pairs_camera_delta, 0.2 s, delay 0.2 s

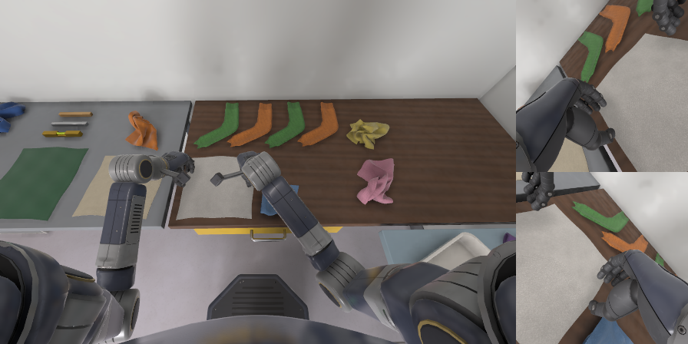R -38 16 701, 0 52 85, -27 -82 50, 40, tips 15 19 125, 21 74 125, 4 75 125, -12 75 121, -27 77 109. L -240 16 706, 0 54 84, -26 81 -52, 40, tips 15 -19 124, 21 -74 125, 4 -74 125, -13 -75 121, -27 -77 109. Base. Head 0 57. Camera 1469, 0 -54 -84

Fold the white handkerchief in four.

R: position x=-3 y=+0 z=+8 rotation rx=-0.9 ry=-0.4 rz=-0.6 grip=+1 thumb thumb_x=+0 thumb_y=+0 thumb_z=+0 middle middle_x=+0 middle_y=+0 middle_z=+0 ring ring_x=+0 ring_y=-1 ring_z=+0 little little_x=+0 little_y=+0 little_z=+0 | L: position x=-1 y=+1 z=+2 grip=+1 thumb thumb_x=+0 thumb_y=+0 thumb_z=+0 index index_x=+0 index_y=+0 index_z=+0 middle middle_x=+0 middle_y=+1 middle_z=+0 ring ring_x=+0 ring_y=+0 ring_z=+0 little little_x=+0 little_y=+0 little_z=+0 | base forward=+0 left=+0 turn_left=+0.0
